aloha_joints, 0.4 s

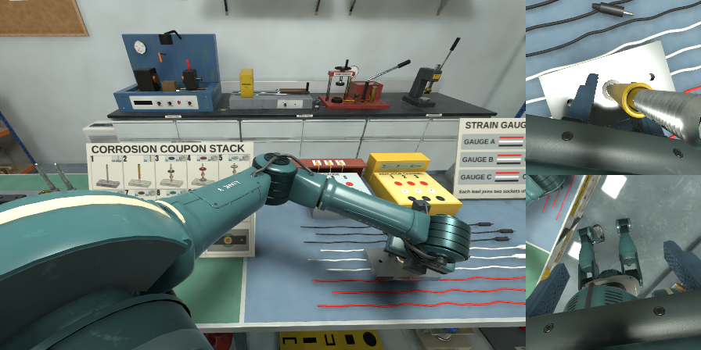R joints 132 29 -80 92 -49 115 -104, 335 -110 449, 0 0 -100, 0 -100 0, 110. L joints 78 14 -93 84 -131 82 89, 562 35 38, 48 13 -87, 24 -97 -1, 36. Torso joints 392. Base. Head 44 34. Camera 93 61 499, 60 57 -56, 69 -72 0
[1.358, 0.240, -1.630, 1.462, -2.287, 1.426, 1.557, 0.32, 2.300, 0.513, -1.395, 1.609, -0.847, 2.015, -1.815, 1.00, 0.392, 0.000, 0.000, 0.000, 0.766, 0.595]

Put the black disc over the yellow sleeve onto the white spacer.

[1.468, 0.255, -1.567, 1.512, -2.186, 1.522, 1.521, 0.32, 2.296, 0.518, -1.397, 1.621, -0.849, 2.008, -1.813, 1.00, 0.396, 0.000, 0.000, 0.000, 0.766, 0.595]
